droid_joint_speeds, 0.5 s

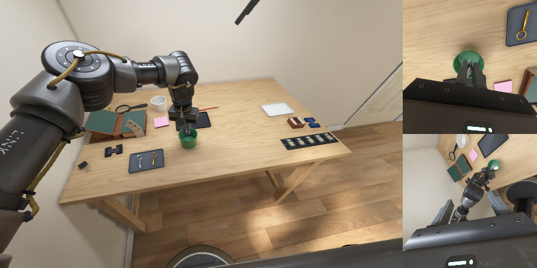R joints 145 22 -122 72 -46 61 9, 587 -122 530, 18 56 -81, -28 -75 -59, 80. L joints 102 -7 -115 62 -71 23 142, 597 1 107, 2 -2 -100, 32 95 -1, 13. Torso joints 707. Base. Camera 130 -10 583, 68 -8 -73, -12 -99 0

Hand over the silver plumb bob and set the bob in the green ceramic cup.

[0.00, 0.00, 0.00, 0.00, 0.00, 0.00, 0.00, 0.28, -0.15, -0.05, -0.07, -0.16, 0.07, -0.04, -0.07, 1.00, 0.000, 0.000, 0.000, 0.000]
